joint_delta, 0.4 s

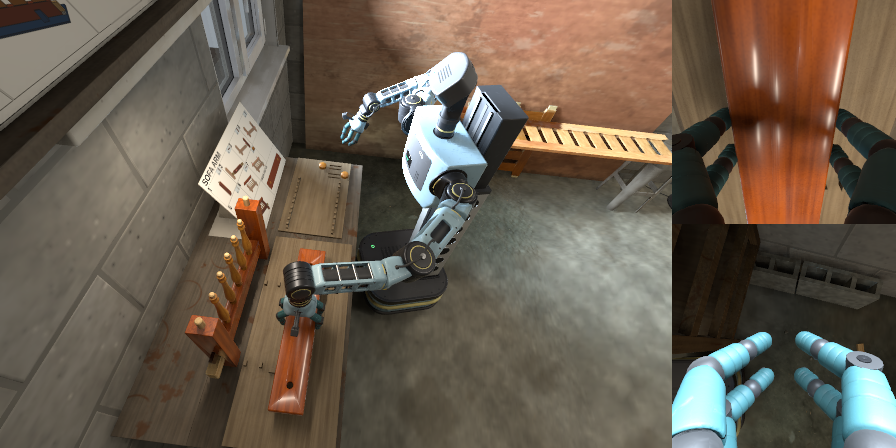R joints 84 139 -109 142 -109 46 -83, 270 -439 741, 45 0 -90, 0 -100 0, 19, tips 18 -18 131, 19 18 131, -19 17 131, -19 -17 131. L joints 87 48 -69 47 -105 102 -18, 572 468 865, 1 1 -100, 97 -26 1, 78, tips 18 47 131, 19 -48 131, -19 -47 131, -19 47 132. Torso joints 540. Base. Camera 573 805 1742, -14 -59 -80, -99 16 5

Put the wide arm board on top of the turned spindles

R500499499499499500500500t500500500i500500500m500500500r500499500 L460626521680542520554485t500473497i500543492m500543492r500458492 B500500500
